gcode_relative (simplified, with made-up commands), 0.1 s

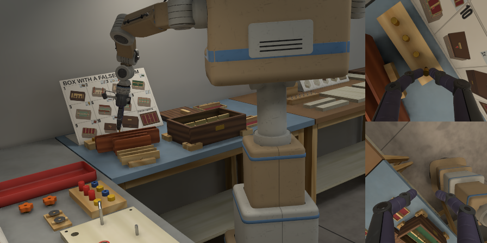R 292 -236 1073, 0 -1 -100, -99 16 0, 34, tips 0 -25 146, 0 25 147. L 392 570 886, 0 21 -98, 100 1 0, 7, tips 0 12 145, 0 -11 146. Base. Camera -1376 326 1381, 96 -2 -27, -4 -100 -7

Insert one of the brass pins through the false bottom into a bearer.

T1 G91 G1 X0.0 Y0.0 Z0.0 A0.0 B0.0 C0.0 S34.2
T2 G91 G1 X-2.1 Y-5.7 Z14.6 A-0.2 B-0.5 C1.5 S0.0
